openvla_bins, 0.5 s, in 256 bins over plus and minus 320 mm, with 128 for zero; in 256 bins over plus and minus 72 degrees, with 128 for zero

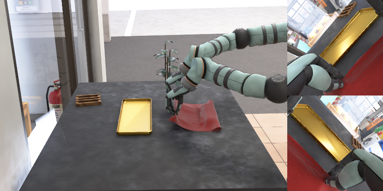R 123 8 1581, 3 94 34, -100 1 6, 0, tips 13 28 105, 16 39 104, 6 38 105. L 117 63 1432, 3 94 35, 100 -1 -6, 0, tips 11 -32 105, 19 -42 105, 4 -42 106. Base. Camera 606, -3 -94 -34

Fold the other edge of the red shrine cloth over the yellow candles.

154 100 117 128 128 128 1 128 128 128 128 128 128 128 128 128 154 100 116 128 128 128 0 128 128 128 128 128 128 128 128 128 128 128 128
